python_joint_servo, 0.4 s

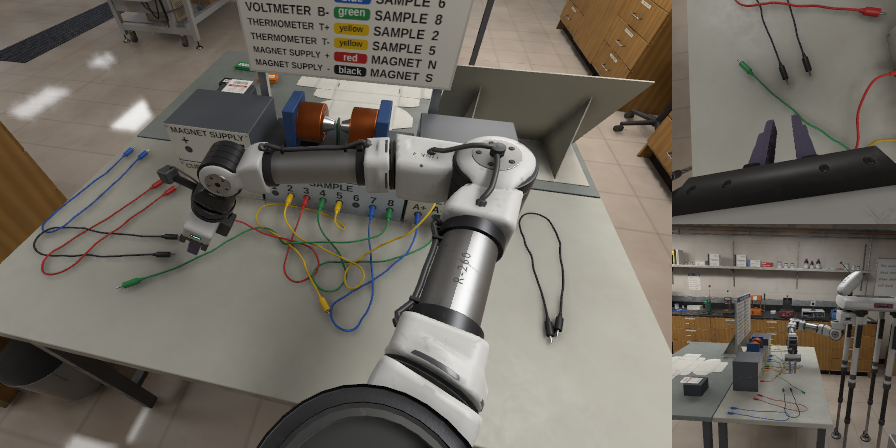R joints 22 97 -95 118 93 -53 1, 582 365 85, -3 49 -87, 100 8 0, 22. Torso joints 605. Base. Head 12 49. Camera 247 16 594, 65 14 -75, 21 -98 0
arm.servo_j([0.387, 1.684, -1.655, 2.052, 1.624, -0.931, 0.013])
arm.gripper.move(0.022)
torso.move(0.605)
base.move(0.000, 0.000, 0.000)
head.move(0.209, 0.849)

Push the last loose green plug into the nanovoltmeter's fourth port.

arm.servo_j([0.106, 1.582, -1.639, 1.808, 1.778, -1.022, -0.438])
torso.move(0.604)
head.move(0.211, 0.847)
